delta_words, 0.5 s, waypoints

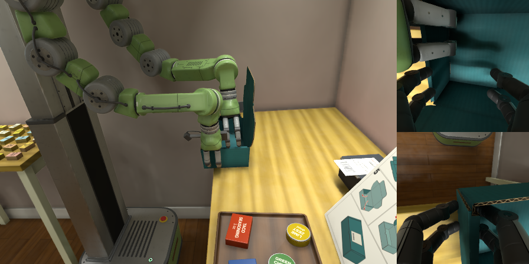R 5 495 745, 3 98 20, 9 -20 98, 6, tips 18 -12 144, 18 10 144, -18 11 144, -18 -11 144. L 80 438 796, 3 97 -23, 7 22 97, 85, tips 18 48 146, 18 -53 145, -18 -52 146, -18 48 146. Base. Camera 521, -5 44 89, 99 10 0

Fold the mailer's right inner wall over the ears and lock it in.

R down 3 away 1 tipaway 0 close 6t500503499i501498499m501495498r501502500 L left 7 down 29 away 9 tipaway 2 close 7t500501500i500512503m500509501r500500500 B500500500
